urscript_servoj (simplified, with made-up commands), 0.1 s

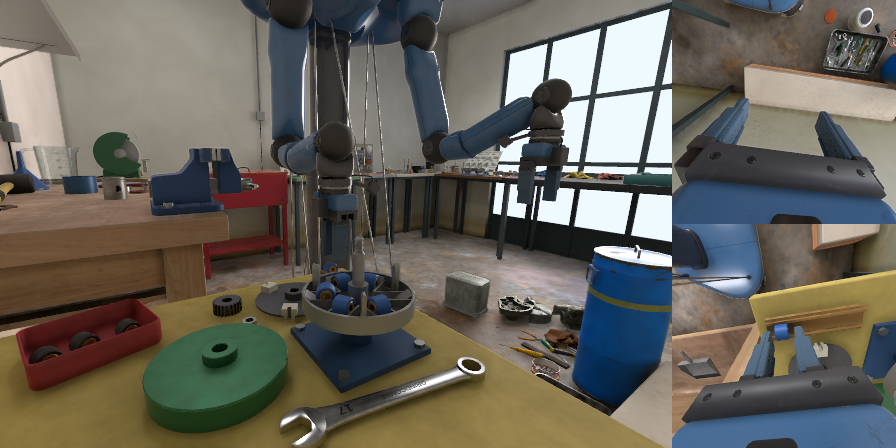R joints 4 -13 112 0 -99 83, 356 -235 59, 0 -1 -100, 100 6 0, 30. L joints 3 12 104 0 -115 -3, 493 237 163, 0 0 -100, 0 100 0, 94. Torso joints 834. Base. Camera 906 -532 248, -86 47 -20, 48 88 1
right: servoj([0.0639, -0.2206, 1.9484, -0.0079, -1.7279, 1.4410])
right: rq_move(174)
left: servoj([0.0521, 0.2055, 1.8073, -0.0002, -2.0104, -0.0520])
left: rq_move(0)
set_torso([0.834])
set_base([0.000, 0.000, 0.0000])

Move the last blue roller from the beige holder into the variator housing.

right: servoj([0.0724, -0.2230, 1.9368, -0.0070, -1.7138, 1.4320])
set_base([0.000, 0.000, 0.0001])
